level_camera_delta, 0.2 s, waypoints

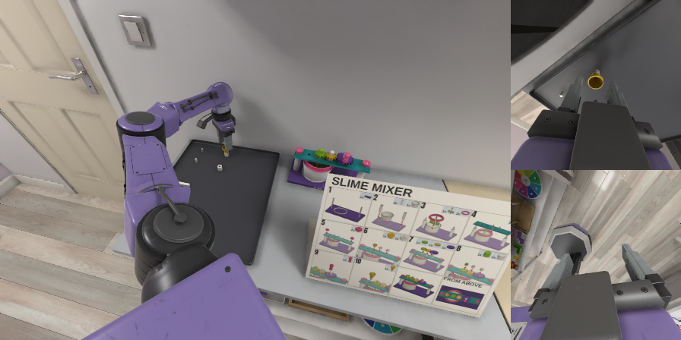R 451 406 -242, 0 100 0, 53 0 -85, 94. L -122 576 701, 0 100 0, 53 0 -85, 47. Base. Head 58 46. Camera 646, 0 72 69, 100 0 0

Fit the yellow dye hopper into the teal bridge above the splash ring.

R500500500 L500518500 B500500500 E499500
